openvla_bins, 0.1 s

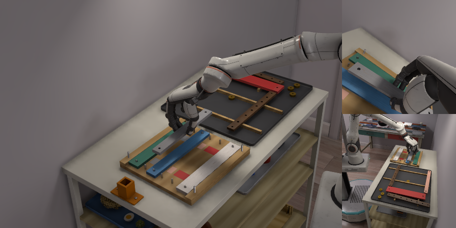R 43 48 1798, 3 83 56, -77 -34 54, 29, tips 21 41 176, 34 91 178, 9 92 178, -14 60 80, -31 60 72. Base. Camera 1132, -4 -83 -55

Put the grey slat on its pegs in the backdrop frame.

120 132 126 128 128 128 26 128 128 128 128 128 128 128 128 128 128 128 128 128 128 128 128 128 128
